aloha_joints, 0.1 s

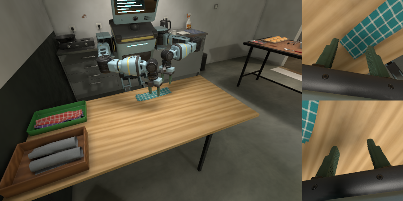R joints 109 13 -87 76 -94 88 -64, 553 -24 123, 0 6 -100, 80 60 3, 54. L joints 112 37 -92 116 -95 85 27, 436 126 122, 4 -3 -100, -79 -61 -2, 54. Torso joints 425. Base. Camera 1341 -346 681, -76 28 -59, 37 93 -4
[1.961, 0.645, -1.611, 2.032, -1.667, 1.492, 0.479, 0.49, 1.909, 0.224, -1.510, 1.332, -1.643, 1.538, -1.114, 0.49, 0.425, 0.000, 0.000, 0.000]

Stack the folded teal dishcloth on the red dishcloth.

[1.947, 0.667, -1.609, 2.044, -1.660, 1.474, 0.355, 0.49, 1.896, 0.276, -1.512, 1.447, -1.644, 1.546, -0.938, 0.49, 0.425, 0.000, 0.000, 0.000]
